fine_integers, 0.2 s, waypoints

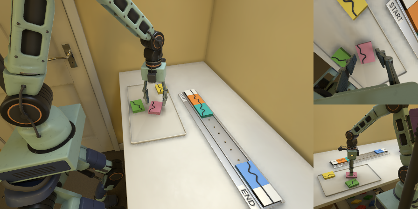R 427 157 55, 0 0 -100, 92 -40 0, 69. Base. Camera 324 -435 526, 14 76 -64, 98 -21 -4
42744,15686,5460,-26234,-17262,16,6900,0,0,0

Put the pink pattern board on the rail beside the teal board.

42541,15671,5160,-26189,-17255,81,6901,-13,9,0
